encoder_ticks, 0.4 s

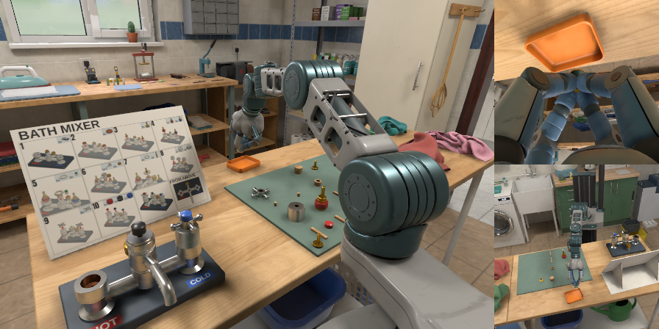R joints -1 -2 56 50 0 43 -45, 878 32 106, 50 2 -86, 58 73 36, 2, tips 0 -11 158, 12 0 157, 0 10 158, -10 0 158. Torso joints 570. Base. Camera -80 326 478, 87 -28 -41, -30 -95 2
2039,2027,2687,2622,2049,2540,1539,2,0,-11,158,12,0,157,0,10,158,-10,0,158,570,0,0,2048

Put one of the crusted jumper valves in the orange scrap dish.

2033,2030,2800,2538,2051,2512,1540,0,0,1,152,-4,0,148,0,-8,147,7,0,148,570,0,0,2048
